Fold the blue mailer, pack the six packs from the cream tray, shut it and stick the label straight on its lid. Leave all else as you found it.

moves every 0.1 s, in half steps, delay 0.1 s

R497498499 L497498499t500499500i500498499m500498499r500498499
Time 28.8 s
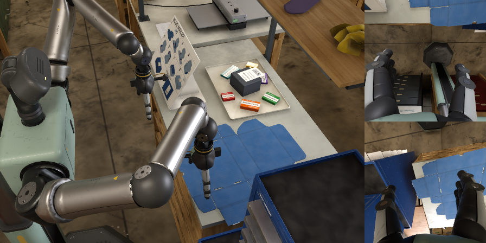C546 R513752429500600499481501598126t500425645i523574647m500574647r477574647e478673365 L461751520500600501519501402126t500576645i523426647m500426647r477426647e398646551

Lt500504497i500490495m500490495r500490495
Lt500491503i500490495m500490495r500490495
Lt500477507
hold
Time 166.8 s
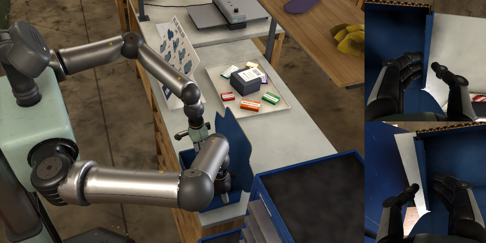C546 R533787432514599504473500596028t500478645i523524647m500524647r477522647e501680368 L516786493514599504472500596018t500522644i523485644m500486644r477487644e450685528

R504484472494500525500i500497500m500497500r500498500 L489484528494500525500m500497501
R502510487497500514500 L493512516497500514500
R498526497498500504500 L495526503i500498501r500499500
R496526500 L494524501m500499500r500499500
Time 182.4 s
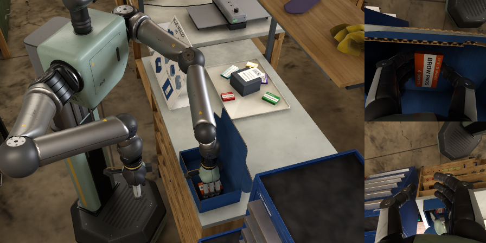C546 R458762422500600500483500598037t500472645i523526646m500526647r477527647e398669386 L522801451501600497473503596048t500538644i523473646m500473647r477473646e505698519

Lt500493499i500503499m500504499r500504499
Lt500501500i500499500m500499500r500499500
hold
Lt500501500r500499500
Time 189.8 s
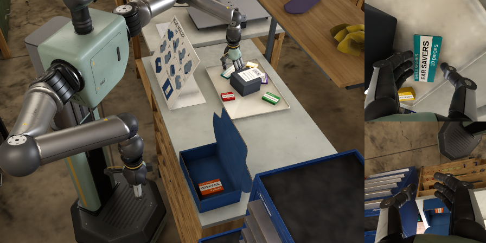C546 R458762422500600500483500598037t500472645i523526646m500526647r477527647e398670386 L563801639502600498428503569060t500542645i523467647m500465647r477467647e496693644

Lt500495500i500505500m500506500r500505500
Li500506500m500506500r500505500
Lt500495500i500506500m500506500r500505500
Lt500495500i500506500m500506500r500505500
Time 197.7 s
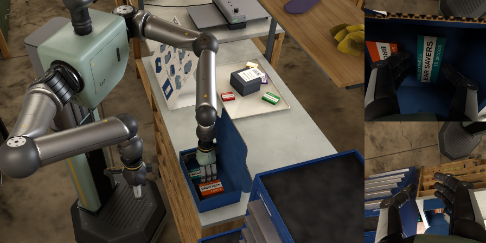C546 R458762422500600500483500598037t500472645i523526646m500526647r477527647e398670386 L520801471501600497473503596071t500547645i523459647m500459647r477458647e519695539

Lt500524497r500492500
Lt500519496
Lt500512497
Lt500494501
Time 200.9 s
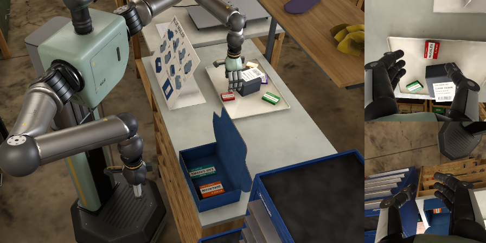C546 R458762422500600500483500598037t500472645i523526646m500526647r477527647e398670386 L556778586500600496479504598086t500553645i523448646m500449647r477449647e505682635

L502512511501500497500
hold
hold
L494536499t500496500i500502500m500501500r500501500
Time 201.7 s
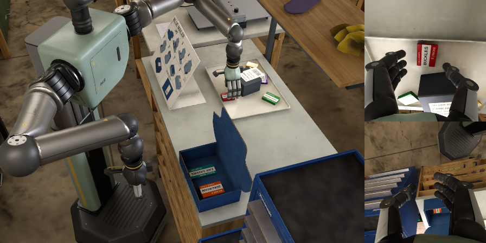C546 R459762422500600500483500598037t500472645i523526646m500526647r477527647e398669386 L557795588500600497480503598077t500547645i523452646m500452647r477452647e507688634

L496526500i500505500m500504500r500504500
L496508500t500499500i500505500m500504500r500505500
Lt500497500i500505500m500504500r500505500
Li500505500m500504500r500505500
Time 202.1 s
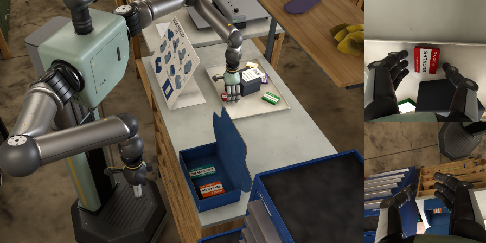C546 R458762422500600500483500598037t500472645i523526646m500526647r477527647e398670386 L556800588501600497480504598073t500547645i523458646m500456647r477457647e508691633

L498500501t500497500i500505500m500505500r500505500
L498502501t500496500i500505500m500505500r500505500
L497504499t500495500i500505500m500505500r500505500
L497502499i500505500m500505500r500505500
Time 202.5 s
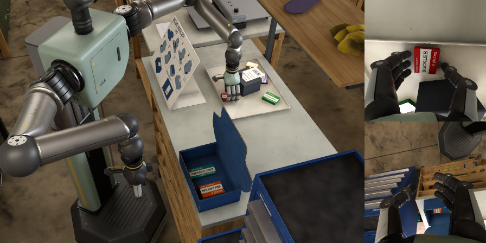C546 R458762422500600500483500598037t500472645i523526646m500526647r477527647e398670386 L556801589501600496480504598064t500543645i523464646m500462647r477462647e508691633

Lt500495500i500505500m500505500r500505500
Lt500495500i500505500m500506500r500505500
Lt500495500i500505500m500506500r500505500
Lt500495500i500505500m500506500r500505500
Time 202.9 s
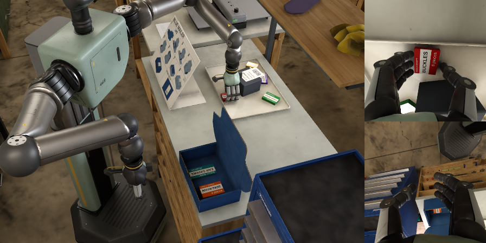C546 R458762422500600500483500598037t500472645i523526646m500526647r477527647e398670386 L556801589501600497480503598055t500540645i523469646m500468647r477468647e508691633

Lt500495500i500505500m500506500r500506500
Lt500495500i500505500m500506500r500506500
Lt500499500i500501500m500506500r500506500
Lt500494499i500502499m500503499r500502499
Lt500484497i500506499m500507498r500506498
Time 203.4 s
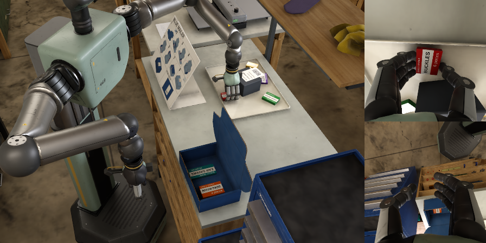C546 R458762422500600500483500598037t500472645i523526646m500526647r477527647e398670386 L556801588501600497480503598047t500538645i523473647m500474647r477473647e508691632

Lt500474493i500511497m500511496r500510496
L498496501t500473492i500512497m500512496r500512496
L497488499t500473493i500513497m500514496r500514497
L497478499t500474493r500514497
L497468499
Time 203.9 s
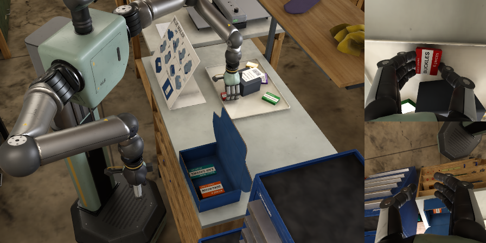C546 R458762422500600500483500598037t500472645i523526646m500526647r477527647e398670386 L556800589501600497480503598044t500536644i523474646m500474647r477473646e508691633

L498448501i500514496
L500434500
L497452499
L497482499
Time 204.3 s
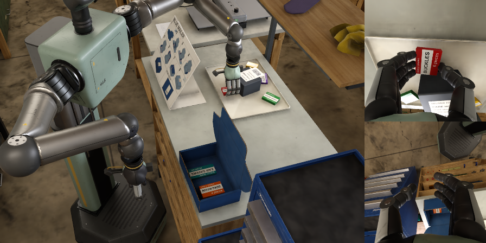C546 R458762422500600500483500598037t500472645i523526646m500526647r477527647e398670386 L556790589501600496480504598044t500536644i523474646m500474647r477473647e505688636

hold
hold
hold
hold
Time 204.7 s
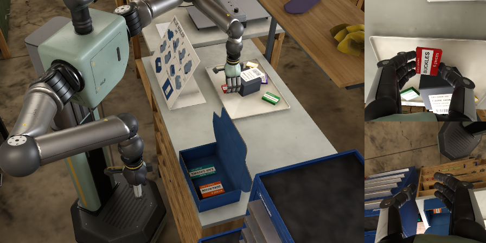C546 R458762422500600500483500598037t500472645i523526646m500526647r477527647e398670386 L556788588501600496480504598044t500536644i523474646m500474647r477473647e505688636

L498498501
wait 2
L497452495
L494410483
L484418451500498500500
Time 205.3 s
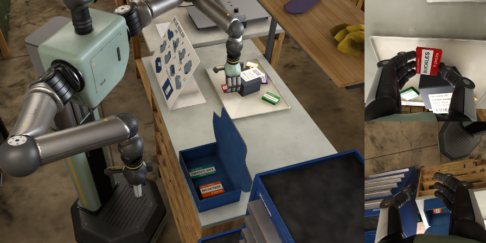C546 R459762422500600500483500598037t500472645i523526646m500526647r477527647e398670386 L556785588501600496480504598044t500536644i523474646m500474647r477473647e505687636

L472456421e527474467
L463482398501498502500e540476447
L458492390501496502500e543482441
L441498396e536488447
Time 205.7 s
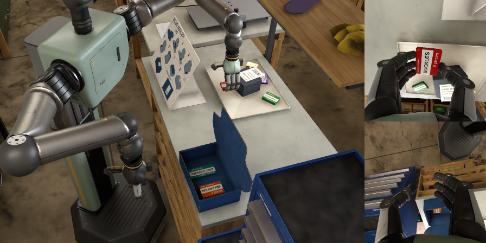C546 R458762422500600500483500598037t500472645i523526646m500526647r477527647e398670386 L552774573501600497479503598044t500536644i523474646m500474647r477473647e509682631

L425498408500496500500
L412498418
L402498421498498501500
L400498421498496501500e530486437
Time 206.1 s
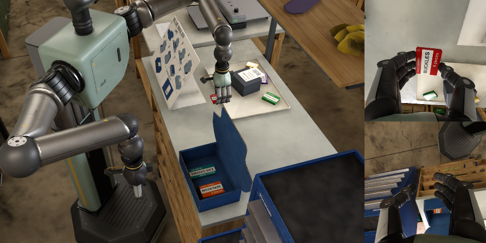C546 R458762422500600500483500598037t500472645i523526646m500526647r477527647e398670386 L538774552501600497476503597044t500536644i523474646m500474647r477473647e516680620

L402498421e530470423
L405498422498496501500e528474412
L411500421e526486402
L433498414499498503500
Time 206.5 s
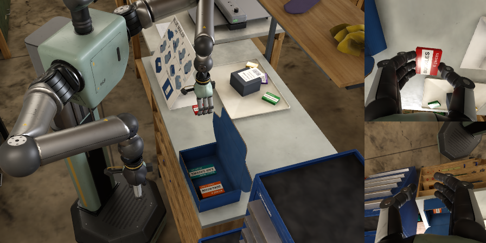C546 R458762422500600500483500598037t500472645i523526646m500526647r477527647e398670386 L517774534502600497474503596044t500536644i523474646m500474647r477473647e522675604

L459498403
L490498391
L511498385
L522498383e494500391
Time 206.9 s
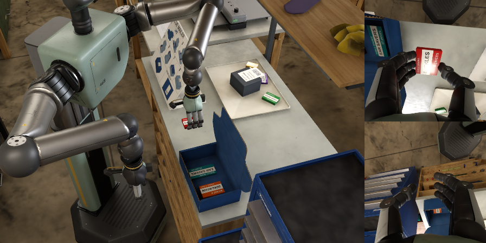C546 R458762422500600500483500598037t500472645i523526646m500526647r477527647e398670386 L508774513501600497473503596044t500536644i523474646m500474647r477473647e526675580

L527500383e486502389
L530500385e480506395
L533498386e473510395
L536496386e466506399
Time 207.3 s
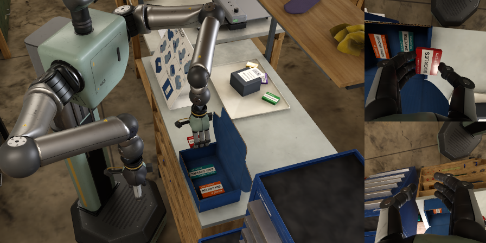C546 R458762422500600500483500598037t500472645i523526646m500526647r477527647e398670386 L514774487500600498473503596044t500536644i523474646m500474647r477473647e524675556

L537500388
L536506394
L531518406
L521540435
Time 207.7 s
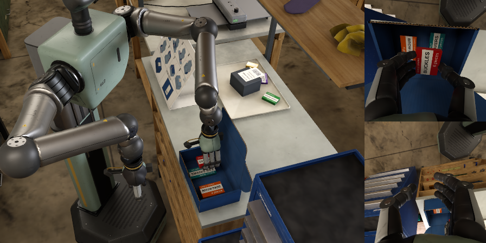C546 R458762422500600500483500598037t500472645i523526646m500526647r477527647e398670386 L523774462500600497473503596044t500536644i523474646m500474647r477473647e515678534

L511558465
L506572491
L504574502
L500568504
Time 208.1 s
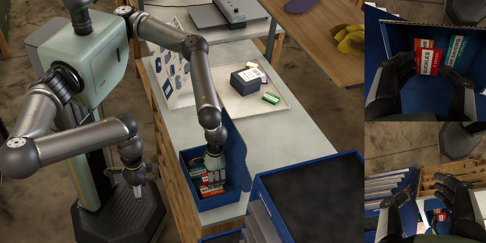C546 R458762422500600500483500598037t500472645i523526646m500526647r477527647e398670386 L526786452500600497473503596044t500536644i523474646m500474647r477473647e508688522

L498554504
L498530504
L498508504
hold
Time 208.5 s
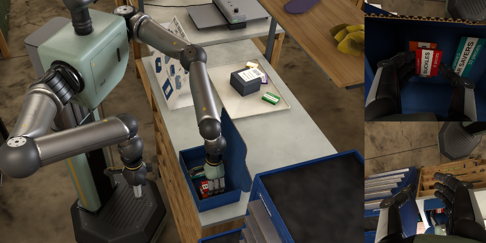C546 R458762422500600500483500598037t500472645i523526646m500526647r477527647e398670386 L526797452501600497473503596044t500536644i523474646m500474647r477474647e507695520

hold
Lt500480495i500510497m500511497r500511497
Lt500493499i500503499m500504499r500504499
Lt500501500i500499500m500499500r500499500
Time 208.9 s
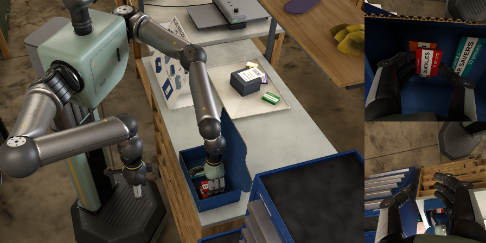C546 R458762422500600500483500598037t500472645i523526646m500526647r477527647e398670386 L526797452501600497473504596046t500536644i523473646m500473647r477473647e507695520

hold
Li500499500m500499500r500499500
Lt500501500i500499500m500499500r500498500
Lt500502500i500497500m500496500r500496500
Lt500506500i500492500m500490500r500489500
Lt500511500i500487500m500482500r500482500
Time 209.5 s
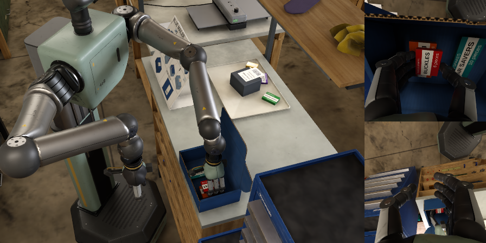C546 R458762422500600500483500598037t500472645i523526646m500526647r477527647e398670386 L526797452501600496473504596049t500539645i523472646m500472646r477472646e507696520

Lt500512500i500482500m500477500r500477500
Lt500510500i500480499m500476499r500477499
Lt500505500i500488500m500490500r500490500
Li500497500m500501500r500501500
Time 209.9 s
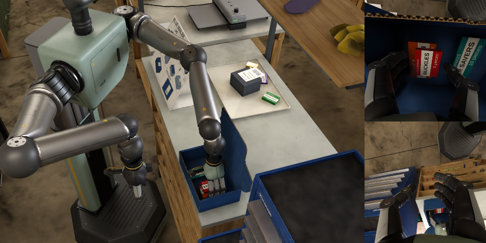C546 R458762422500600500483500598037t500472645i523526646m500526647r477527647e398670386 L526798452501600497473504596081t500549645i523454646m500450646r477450646e507696520

Lt500499500i500502501m500506501r500506501
L498488504t500498500
L499446503i500502500
L499400506
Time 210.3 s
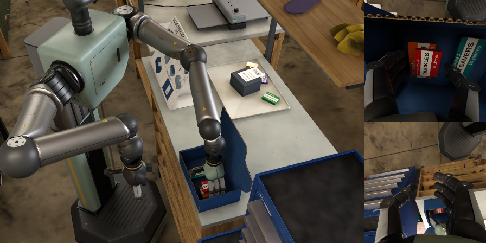C546 R458762422500600500483500598037t500472645i523526646m500526647r477527647e398670386 L526797452501600497473503596081t500550645i523451647m500451647r477451646e507695520

L495392519
L488410538
L477442570e540456565
L469472599e549470587
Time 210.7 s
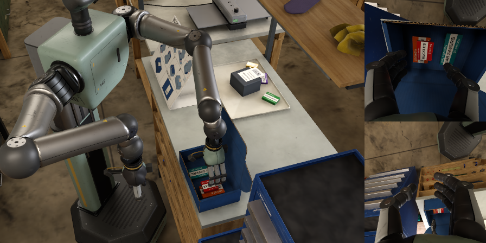C546 R458762422500600500483500598037t500472645i523526646m500526647r477527647e398670386 L525777455501600496473504596080t500549645i523453646m500452647r477452647e512683528

L465490615e546474598
L462498622e536472597
L460498623e528476595
L460498623e524484600
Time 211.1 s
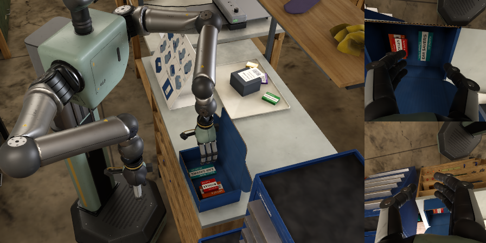C546 R458762422500600500483500598037t500472645i523526646m500526647r477527647e398670386 L518774478502600496473504596080t500549645i523453646m500452647r477452647e522675549

L465498622
L470500624
L478500624
L487500621
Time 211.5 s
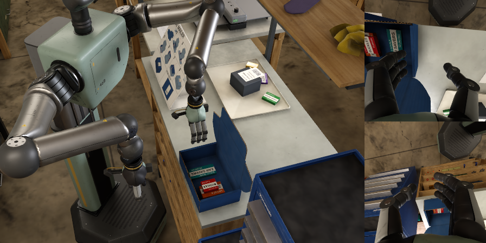C546 R458762422500600500483500598037t500472645i523526646m500526647r477527647e398670386 L510773504501600496473504596080t500549645i523453646m500452647r477452647e526673573

L511500610502504499500e490498607
L543500596501508497500e483498602
L573498580500512496500e479504595
L595500571500514496500e477508585
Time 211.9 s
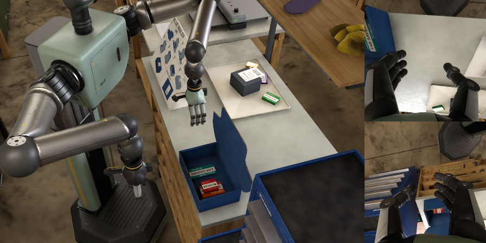C546 R458762422500600500483500598037t500472645i523526646m500526647r477527647e398670386 L512774528502600496476505597080t500549645i523453646m500452647r477452647e524673597

L605500567500514496500e477510573
L609500567499516494500
L606498566499516494500
L606498566499516494500
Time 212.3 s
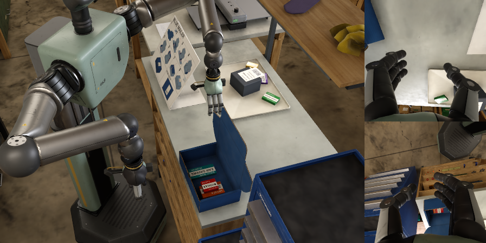C546 R458762422500600500483500598037t500472645i523526646m500526647r477527647e398670386 L534774543504600494487506599080t500549645i523453646m500452647r477452647e518676614

L605498564498516492500
L604498565499516491500
L601498569500514493500
L596498572499514494500
